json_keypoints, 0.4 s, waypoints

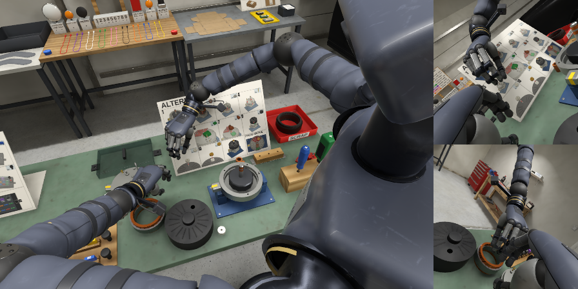R 550 -94 183, -5 36 -93, -5 93 36, 25, tips 15 27 124, 24 67 125, 7 67 125, -10 40 66, -21 39 59. L 535 14 139, 11 -36 -93, -30 87 -38, 26, tips 15 -26 124, 24 -67 125, 6 -67 125, -10 -40 66, -21 -40 59. Base. Camera 92 281 804, 44 -55 -71, -81 -59 -4
{"right": {"points": [555.3, -137.5, 295.0, 551.0, -115.4, 175.0, 548.6, -73.4, 191.2], "thumb": [14.9, 26.7, 124.2], "index": [23.6, 66.8, 125.3], "middle": [6.6, 66.9, 125.1], "ring": [-9.7, 40.5, 66.0], "little": [-21.4, 38.7, 59.4]}, "left": {"points": [521.2, 57.0, 249.8, 527.8, 33.8, 130.0, 541.8, -6.2, 147.3], "thumb": [14.7, -26.3, 124.4], "index": [23.5, -67.0, 125.4], "middle": [6.1, -67.3, 124.9], "ring": [-9.8, -40.5, 65.7], "little": [-21.1, -39.6, 59.0]}, "base": [0.0, 0.0, 0.000]}

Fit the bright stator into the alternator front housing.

{"right": {"points": [567.7, -13.4, 238.2, 566.9, 10.3, 118.4, 565.2, 52.7, 135.5], "thumb": [15.2, 26.1, 124.7], "index": [23.4, 67.5, 125.3], "middle": [6.6, 66.9, 125.2], "ring": [-9.7, 40.7, 66.0], "little": [-21.1, 38.7, 59.5]}, "left": {"points": [556.4, 176.1, 195.5, 558.3, 152.5, 75.7, 561.4, 110.3, 92.7], "thumb": [14.7, -25.7, 124.4], "index": [23.4, -67.6, 125.4], "middle": [6.1, -67.5, 125.0], "little": [-21.8, -39.6, 58.5]}, "base": [0.0, 0.0, 0.001]}
